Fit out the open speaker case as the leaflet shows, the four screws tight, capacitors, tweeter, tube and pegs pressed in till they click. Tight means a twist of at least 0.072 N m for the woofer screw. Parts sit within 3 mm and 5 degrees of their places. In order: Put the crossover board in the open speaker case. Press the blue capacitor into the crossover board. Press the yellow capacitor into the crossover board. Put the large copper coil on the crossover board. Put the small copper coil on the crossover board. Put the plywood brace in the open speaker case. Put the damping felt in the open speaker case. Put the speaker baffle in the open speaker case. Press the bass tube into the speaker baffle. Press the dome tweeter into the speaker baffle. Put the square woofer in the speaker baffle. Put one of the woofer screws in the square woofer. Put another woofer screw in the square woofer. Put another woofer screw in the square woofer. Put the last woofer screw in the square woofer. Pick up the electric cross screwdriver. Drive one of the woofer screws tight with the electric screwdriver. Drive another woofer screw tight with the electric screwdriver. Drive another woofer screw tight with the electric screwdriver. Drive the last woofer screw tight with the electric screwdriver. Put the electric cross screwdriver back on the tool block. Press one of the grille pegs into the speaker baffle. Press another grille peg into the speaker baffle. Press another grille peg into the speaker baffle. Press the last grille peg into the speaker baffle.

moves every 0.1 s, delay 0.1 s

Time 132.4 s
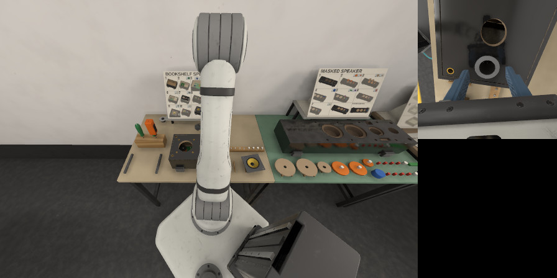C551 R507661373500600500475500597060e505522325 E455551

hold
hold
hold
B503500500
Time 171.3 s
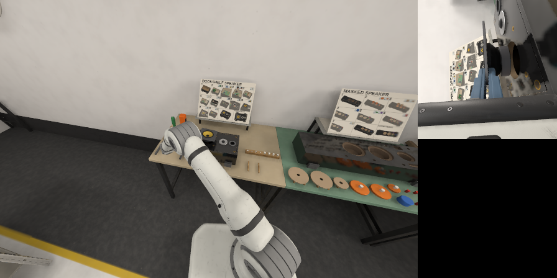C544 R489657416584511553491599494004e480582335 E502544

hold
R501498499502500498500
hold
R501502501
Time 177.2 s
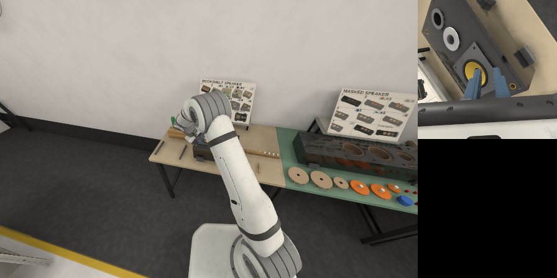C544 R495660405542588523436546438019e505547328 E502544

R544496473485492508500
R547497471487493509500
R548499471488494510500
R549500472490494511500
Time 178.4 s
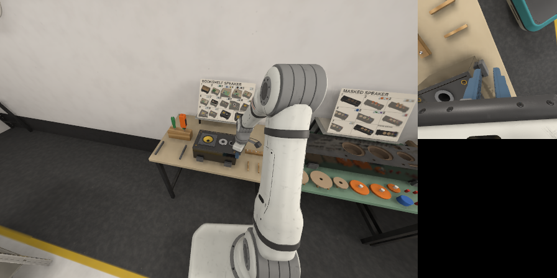C544 R545661376500600500446500416019e542530316 E502544

hold
hold
hold
hold
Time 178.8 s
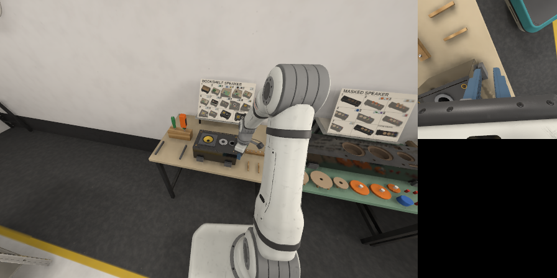C544 R545661376500600500447500415019e542530316 E502544

hold
hold
R500499500
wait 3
B502500499
B508500496
B516500491
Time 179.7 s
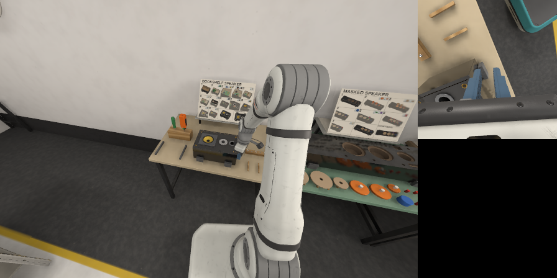C544 R545661376500600500447500415019e542530317 E502544

B525500484
B532499477
B539499471
B544498467
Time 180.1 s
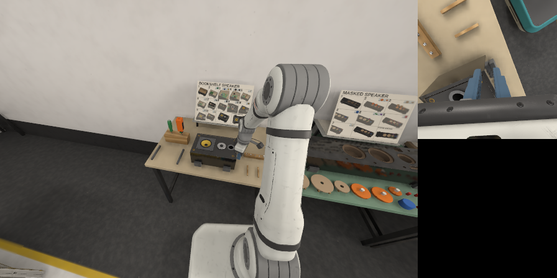C544 R545661376500600500447500415019e542530316 E502544

B548497465
B549497464
B549496465
B546496468
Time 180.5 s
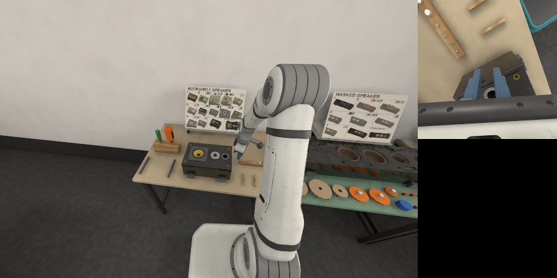C544 R545661376500600500447500415019e542530316 E502544

B543495474
B537494480
B529494488
B520493500
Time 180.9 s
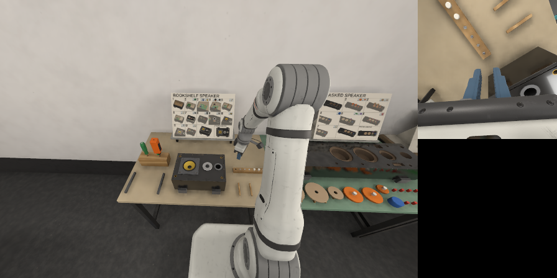C544 R545661376500600500447499415019e542530315 E502544

B512492507
hold
R500500500
hold
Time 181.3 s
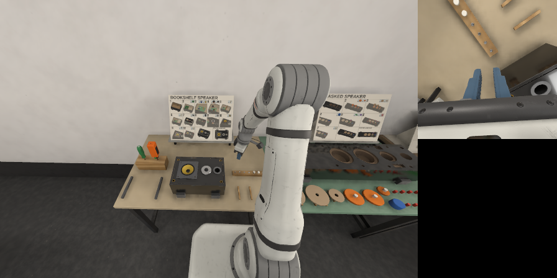C544 R545661376500600500447500415019e542530316 E502544

hold
hold
hold
hold
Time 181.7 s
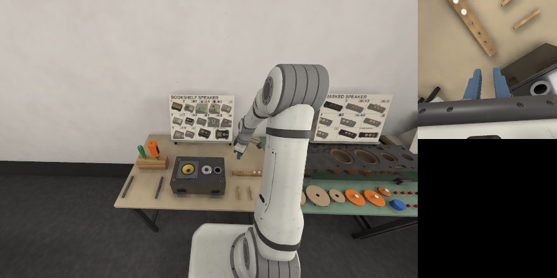C544 R545661376500600500447500415019e542530316 E502544

R499509499 B500500500
R499521499
R498536498500499500500
R497545498
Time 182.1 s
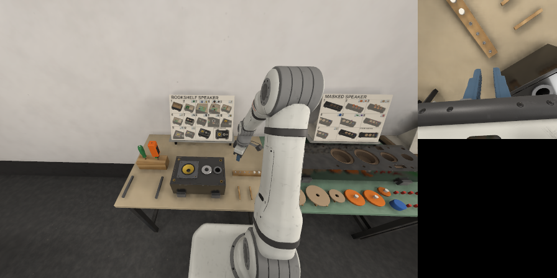C544 R544668376500600500447500415019e542534321 E502544

R497551497500499500500
R497551497500499500500
R498541498
R498529498
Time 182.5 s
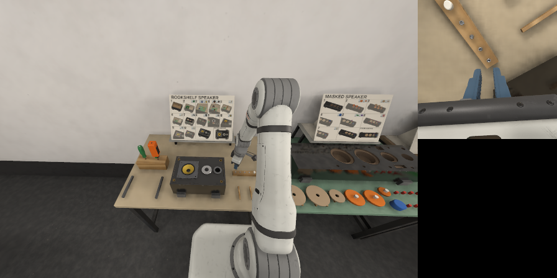C544 R543689374500600499448499415019e542545334 E502544

R499515499
hold
hold
hold
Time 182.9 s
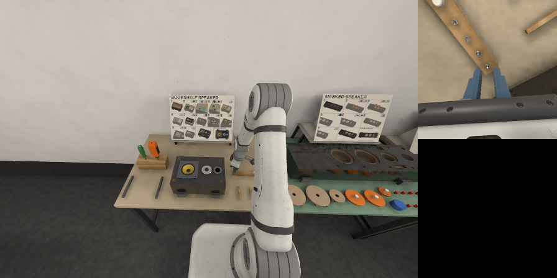C544 R543692374500600500448500415019e542548336 E502544

hold
R501507499
R502514498
R502517498
R501514499
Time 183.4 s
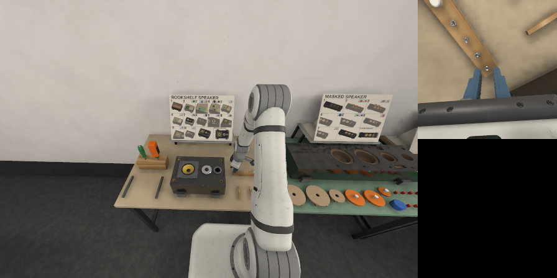C544 R543695374500600500448500415019e542551339 E502544

hold
hold
R500500500
R500500500500500500481
